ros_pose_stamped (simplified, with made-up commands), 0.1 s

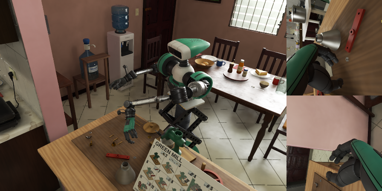R 525 -289 182, 74 67 -5, 56 -66 -50, 26, tips 15 26 125, 23 67 125, 6 68 125, -10 40 66, -22 39 59. L 578 277 102, -34 42 -84, -79 -61 2, 39, tips 15 -20 124, 24 -74 126, 6 -74 125, -10 -40 66, -22 -39 60. Base. Camera 981 1163 1026, -39 -76 -52, -90 44 4
right_pose: {position: {x: 0.5250, y: -0.2887, z: 0.1825}, orientation: {x: -0.722, y: -0.076, z: -0.558, w: 0.402}}
right_gripper: {position: 0.0263}
right_thumb: {thumb_x: 0.0147, thumb_y: 0.0262, thumb_z: 0.1245}
right_index: {index_x: 0.0234, index_y: 0.0672, index_z: 0.1252}
right_middle: {middle_x: 0.0060, middle_y: 0.0678, middle_z: 0.1251}
right_ring: {ring_x: -0.0102, ring_y: 0.0400, ring_z: 0.0661}
right_little: {little_x: -0.0216, little_y: 0.0385, little_z: 0.0592}
left_pose: {position: {x: 0.5776, y: 0.2770, z: 0.1021}, orientation: {x: -0.860, y: 0.426, z: 0.256, w: 0.117}}
left_gripper: {position: 0.0389}
left_thumb: {thumb_x: 0.0147, thumb_y: -0.0202, thumb_z: 0.1242}
left_index: {index_x: 0.0239, index_y: -0.0740, index_z: 0.1256}
left_middle: {middle_x: 0.0059, middle_y: -0.0742, middle_z: 0.1250}
left_ring: {ring_x: -0.0101, ring_y: -0.0403, ring_z: 0.0663}
left_little: {little_x: -0.0216, little_y: -0.0388, little_z: 0.0598}
base: {forward: 0.0000, left: 0.0000, turn_left: 0.000}

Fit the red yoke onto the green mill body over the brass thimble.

right_pose: {position: {x: 0.5247, y: -0.2889, z: 0.1823}, orientation: {x: -0.722, y: -0.076, z: -0.558, w: 0.402}}
right_thumb: {thumb_x: 0.0147, thumb_y: 0.0263, thumb_z: 0.1245}
right_middle: {middle_x: 0.0060, middle_y: 0.0681, middle_z: 0.1250}
right_ring: {ring_x: -0.0103, ring_y: 0.0399, ring_z: 0.0661}
right_little: {little_x: -0.0213, little_y: 0.0386, little_z: 0.0592}
left_pose: {position: {x: 0.6018, y: 0.2822, z: 0.0960}, orientation: {x: -0.896, y: 0.393, z: 0.190, w: 0.088}}
left_thumb: {thumb_x: 0.0148, thumb_y: -0.0199, thumb_z: 0.1242}
left_index: {index_x: 0.0238, index_y: -0.0742, index_z: 0.1256}
left_middle: {middle_x: 0.0058, middle_y: -0.0743, middle_z: 0.1250}
left_ring: {ring_x: -0.0101, ring_y: -0.0403, ring_z: 0.0659}
left_little: {little_x: -0.0214, little_y: -0.0387, little_z: 0.0599}
base: {forward: -0.0002, left: 0.0001, turn_left: 0.000}
